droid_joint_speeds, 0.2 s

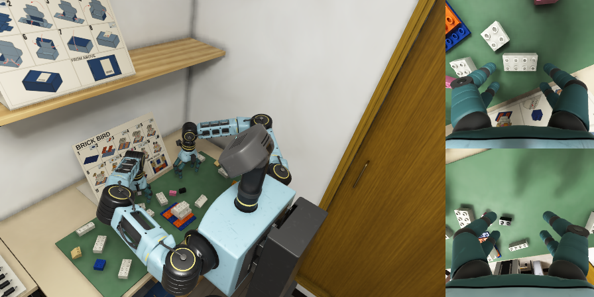R joints 106 50 -115 97 -81 77 -35, 498 -249 101, 0 0 -100, -21 -98 0, 72, tips 18 -44 131, 19 44 131, -19 44 131, -19 -44 131. L joints 94 3 -111 59 104 -75 -66, 545 4 59, 0 1 -100, 49 87 0, 73, tips 19 45 131, 19 -45 131, -19 -44 131, -19 44 131. Torso joints 656. Base. Camera -182 543 1027, 43 -68 -59, -78 -61 14

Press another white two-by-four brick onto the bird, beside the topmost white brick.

[0.03, -0.04, -0.11, -0.25, 0.06, -0.04, 0.48, 0.36, 0.000, 0.000, 0.000, 0.000, 0.000, 0.000, 0.000, 0.000, 0.000, 0.000, 0.000, 0.000, -0.01, 0.00, -0.01, 0.00, -0.01, 0.01, 0.00, 0.35, 0.000, 0.000, 0.000, 0.000, 0.000, 0.000, 0.000, 0.000, 0.000, 0.000, 0.000, 0.000, 0.008, 0.000, 0.000, 0.00]
